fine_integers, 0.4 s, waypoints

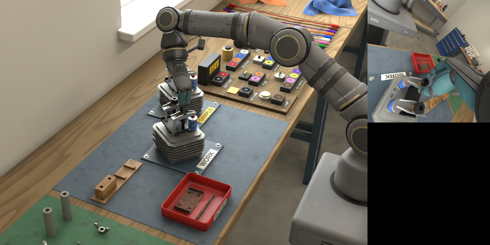R 520 25 157, 0 0 -100, -60 80 0, 15, tips 13 20 105, 13 59 105, 5 36 62. Base. Camera 9 1082 887, 36 -75 -55, -90 -44 2
52043,2460,15744,9990,-29771,-33,1519,1274,1974,10467,1300,5867,10544,515,3639,6200,0,0,0

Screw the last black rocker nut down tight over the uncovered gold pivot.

52076,2530,15755,10013,-29770,-23,532,1284,2710,10469,1305,5202,10551,509,3649,6221,-1,-9,-3
